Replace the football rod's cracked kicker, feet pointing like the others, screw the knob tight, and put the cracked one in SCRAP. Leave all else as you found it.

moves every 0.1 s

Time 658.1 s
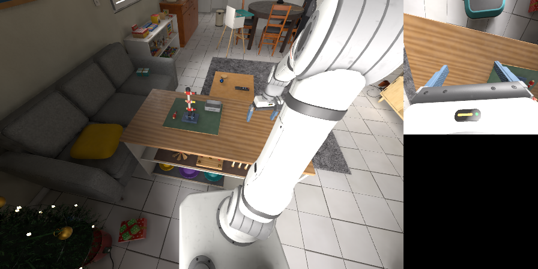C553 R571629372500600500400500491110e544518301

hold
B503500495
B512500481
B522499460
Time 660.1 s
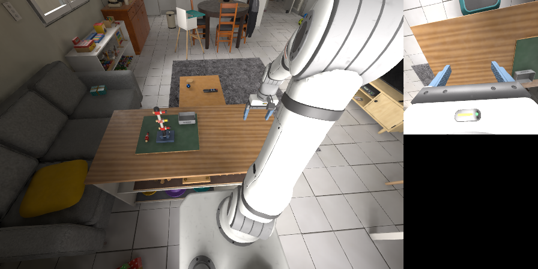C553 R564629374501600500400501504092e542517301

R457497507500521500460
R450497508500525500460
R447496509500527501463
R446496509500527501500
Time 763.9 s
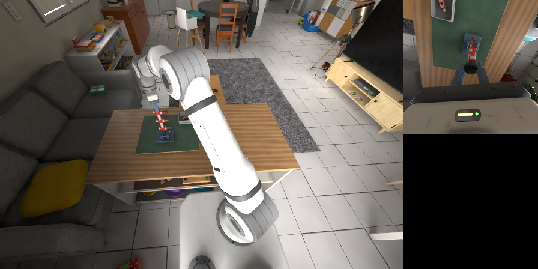C553 R438636400500600500528500404028e488544329

R501500500499556500500
R501500500500556500500
R501500500500556500500
R501500500499556500500
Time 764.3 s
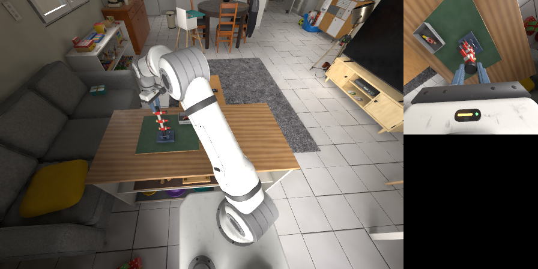C553 R438636400500600500448500415028e488544329

R500500500499556500500
R500500499499556500500
R501500499499556500500
R500500499499556500500
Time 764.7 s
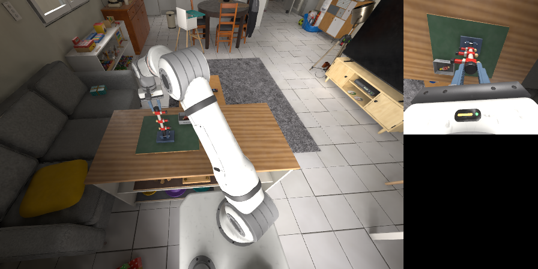C553 R438636400500600501402500482028e488544329

R500500499499556500500
R500500500499556501500
R500500500499556501500
R500500500500556501500
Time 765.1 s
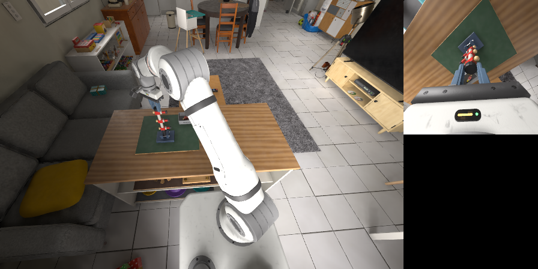C553 R438636400500600500415500552028e488545329

R500500500500556500500
R500500500500556500500
R500500500500556500500
R500500500500556500500
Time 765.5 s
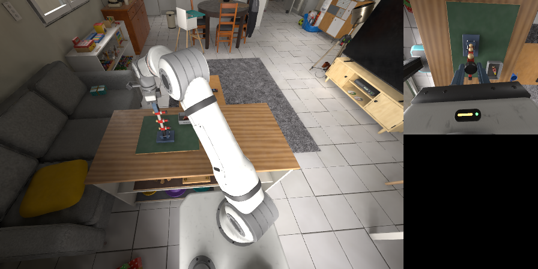C553 R438636400500600500492500600028e488545329

R500500500500556500500
R500500500500554500500
R500500500500545500500
R500500500500532500510
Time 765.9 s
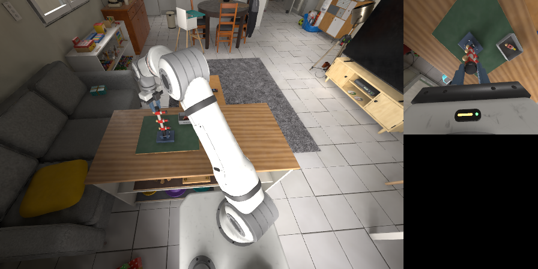C553 R438636400500600500559500581028e488545329

R500500500500517500509
R500500500500506500500
hold
R500500499500498500500
